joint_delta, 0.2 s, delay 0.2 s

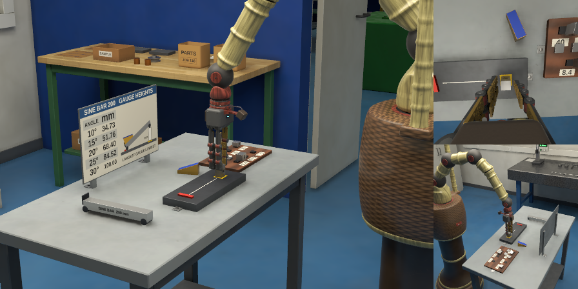R joints -18 40 31 80 0 29 11, 616 193 76, 1 0 -100, 13 -99 0, 38. Torso joints 417. Camera -655 1822 777, 59 -75 -30, -79 -62 0

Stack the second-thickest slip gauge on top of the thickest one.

R546480476491510553445493
